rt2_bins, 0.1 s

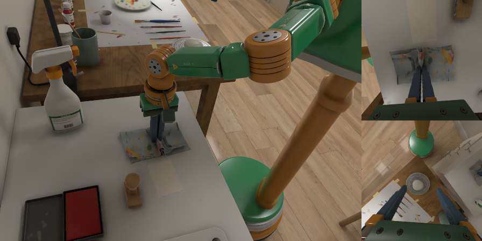R 327 36 1016, 0 0 -100, 0 100 0, 80. L 296 417 764, 0 1 -100, 66 75 0, 3. Camera 78 821 1291, 26 -66 -71, -88 -47 11

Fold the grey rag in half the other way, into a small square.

0 128 128 128 128 128 128 0 128 128 128 128 128 128 255
